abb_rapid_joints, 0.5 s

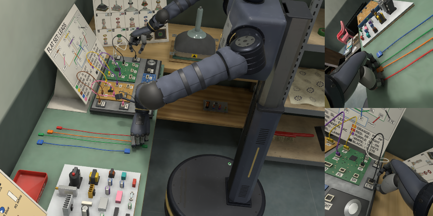R joints 39 76 -73 101 39 -20 62, 501 -378 845, 9 24 -97, 99 -7 8, 13, tips 15 27 125, 15 67 125, 6 43 73, -10 41 65, -22 40 58. L joints 69 22 -119 92 -120 92 -6, 425 191 758, 0 0 -100, -1 -100 0, 8, tips 17 -31 107, 17 -65 107, 7 -44 74, -10 -40 66, -22 -39 59. Torso joints 755. Base. Camera 308 1279 1899, 1 -76 -65, -99 -8 7
T_ROB_R: MoveAbsJ [38.7,76.1,-73.2,100.8,39.0,-20.2,62.3], vmax, fine, tool0;
T_ROB_R: g_MoveTo 13.1;
T_ROB_R: Set_thumb [14.7,27.0,124.6];
T_ROB_R: Set_index [15.3,67.1,125.3];
T_ROB_R: Set_middle [6.4,43.2,73.1];
T_ROB_R: Set_ring [-9.7,40.8,65.4];
T_ROB_R: Set_little [-21.5,40.3,57.8];
T_ROB_L: MoveAbsJ [69.0,22.1,-119.4,91.6,-119.9,92.5,-6.5], vmax, fine, tool0;
T_ROB_L: g_MoveTo 8.0;
T_ROB_L: Set_thumb [17.5,-31.4,106.7];
T_ROB_L: Set_index [17.5,-65.2,107.4];
T_ROB_L: Set_middle [6.6,-43.6,74.3];
T_ROB_L: Set_ring [-9.9,-40.0,65.8];
T_ROB_L: Set_little [-21.6,-39.0,59.2];
Set_torso [755.0];
Set_base [0.0,0.0,0.0];

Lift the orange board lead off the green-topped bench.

T_ROB_R: MoveAbsJ [48.3,87.6,-71.9,109.1,64.2,-26.1,43.0], vmax, fine, tool0;
T_ROB_R: g_MoveTo 13.3;
T_ROB_R: Set_thumb [15.0,26.5,124.6];
T_ROB_R: Set_index [14.9,66.1,124.5];
T_ROB_R: Set_middle [6.4,44.0,74.2];
T_ROB_R: Set_ring [-9.8,40.9,65.5];
T_ROB_R: Set_little [-20.7,39.5,59.7];
T_ROB_L: MoveAbsJ [68.9,22.0,-119.3,91.3,-119.9,92.1,-6.7], vmax, fine, tool0;
T_ROB_L: g_MoveTo 5.9;
T_ROB_L: Set_thumb [17.5,-34.0,106.7];
T_ROB_L: Set_index [17.4,-66.9,107.5];
T_ROB_L: Set_middle [6.6,-43.7,74.4];
T_ROB_L: Set_ring [-9.9,-40.0,66.2];
T_ROB_L: Set_little [-21.1,-39.2,58.4];
